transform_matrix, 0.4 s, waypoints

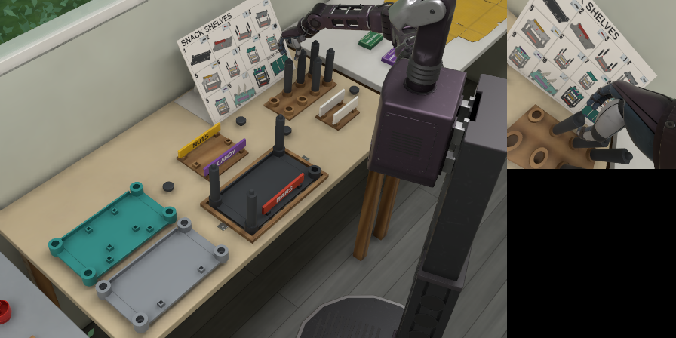R 512 -539 175, 0 0 -100, 94 -34 0, 40, tips 12 13 104, 19 66 106, 5 66 106, -8 33 55, -18 33 50. Base. Camera -23 1121 1405, 26 -65 -71, -93 -38 1
matrix: 0.343 0.939 0.000 0.512 0.939 -0.343 0.000 -0.539 0.000 0.000 -1.000 0.175; gripper: 0.040; thumb: 0.012 0.013 0.104; index: 0.019 0.066 0.106; middle: 0.005 0.066 0.106; ring: -0.008 0.033 0.055; little: -0.018 0.033 0.050
base: 0.000 0.000 0.000

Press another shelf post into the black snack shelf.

matrix: 0.343 0.939 0.000 0.513 0.939 -0.343 0.000 -0.538 0.000 0.000 -1.000 0.122; little: -0.017 0.033 0.050
